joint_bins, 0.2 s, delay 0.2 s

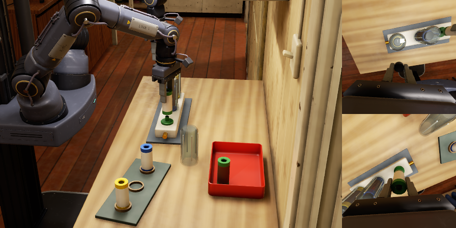R joints -4 40 23 92 -37 65 -113, 482 -81 144, 0 0 -100, -40 -92 0, 35. L joints -23 20 -5 103 -19 65 13, 416 134 211, 0 0 -100, -26 -97 0, 26. Torso joints 481. Base. Camera 700 -1549 839, -12 88 -46, 99 13 -1

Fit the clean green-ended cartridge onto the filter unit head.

128 131 126 130 126 123 130 0 128 128 128 128 128 128 128 0 128 128 128 128
